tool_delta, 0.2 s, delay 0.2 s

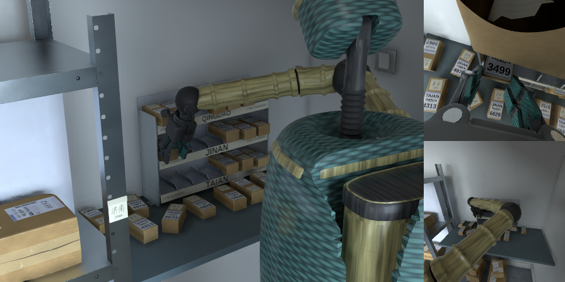R -135 707 1762, -27 89 38, 81 0 59, 53. Base. Camera 910, 0 35 94, 100 1 0

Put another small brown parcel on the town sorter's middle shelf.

R503500504500501500490 B500500500
